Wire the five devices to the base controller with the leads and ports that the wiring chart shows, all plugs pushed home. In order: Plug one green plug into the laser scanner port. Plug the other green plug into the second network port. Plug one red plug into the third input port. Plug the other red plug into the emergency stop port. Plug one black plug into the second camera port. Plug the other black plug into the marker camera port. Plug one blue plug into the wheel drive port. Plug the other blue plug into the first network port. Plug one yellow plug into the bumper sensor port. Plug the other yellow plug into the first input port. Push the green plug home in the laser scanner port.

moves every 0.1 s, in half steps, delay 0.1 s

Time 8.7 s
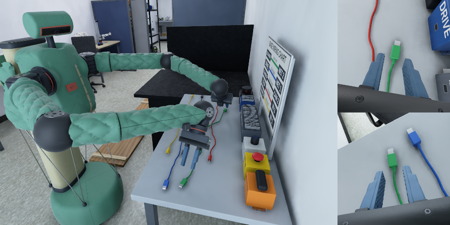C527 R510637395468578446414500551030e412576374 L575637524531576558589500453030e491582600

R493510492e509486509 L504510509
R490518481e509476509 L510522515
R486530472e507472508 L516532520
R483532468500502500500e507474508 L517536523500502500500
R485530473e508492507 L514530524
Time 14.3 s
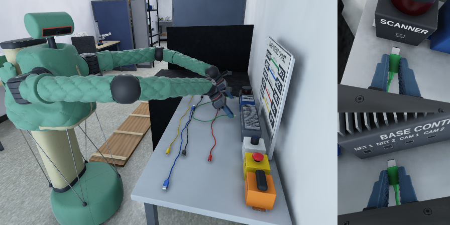C527 R581642500561577483473500404016e451568431 L599642566563576482473500404016e473581662

hold
R515496497 L511496492
R530496496e519522545 L526494487
R531498494 L526496487501500498500
R519498494500500500500 L517496494
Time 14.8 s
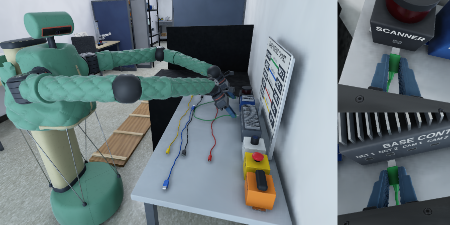C527 R586642500561577483473500404016e453569435 L604642564563576483473500404016e475580658

R513498493 L512496495
R515494494 L516492493
R520498493 L520496493
R523496492 L523496492
R519496494 L517496494
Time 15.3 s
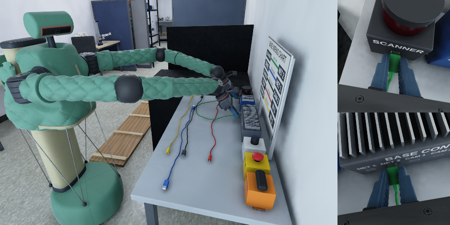C527 R590642499560578483473500404016e454571438 L608642563562576483473500404016e477581654

hold
R503496499 L501496498
R495496502 L493496501
R492496502 L491496500
hold
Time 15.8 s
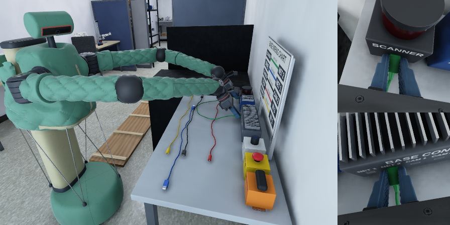C527 R590642499561577483473500404016e453570437 L608642563563575483473500404016e477581655

hold
R495496502501500503510 L494494499499500502510
R495496502501500503509 L494494499499500502509
hold
hold
